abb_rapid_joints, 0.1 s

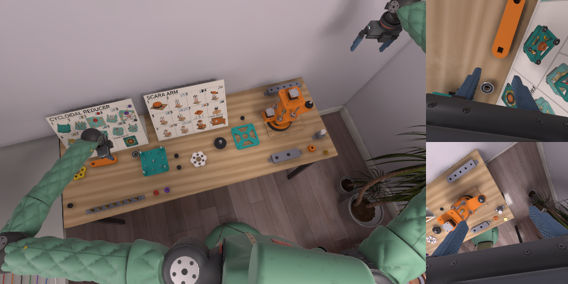R joints 117 41 -118 70 112 -87 20, 944 -403 519, 0 0 -100, 5 -100 0, 110. L joints 100 95 -124 103 -97 66 -58, 520 751 119, 0 0 -100, 92 40 0, 56. Torso joints 790. Base. Camera 170 178 1329, 35 3 -94, 8 -100 0
T_ROB_R: MoveAbsJ [116.9,41.1,-118.5,70.1,111.9,-87.4,20.5], vmax, fine, tool0;
T_ROB_R: g_MoveTo 110.0;
T_ROB_L: MoveAbsJ [99.9,95.2,-124.1,102.5,-96.5,66.2,-57.6], vmax, fine, tool0;
T_ROB_L: g_MoveTo 55.8;
Set_torso [790.0];
Set_base [0.0,0.0,0.0];

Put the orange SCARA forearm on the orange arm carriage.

T_ROB_R: MoveAbsJ [116.9,41.1,-118.5,70.0,111.9,-87.4,20.4], vmax, fine, tool0;
T_ROB_L: MoveAbsJ [98.4,95.5,-125.7,97.7,-94.6,62.8,-66.3], vmax, fine, tool0;
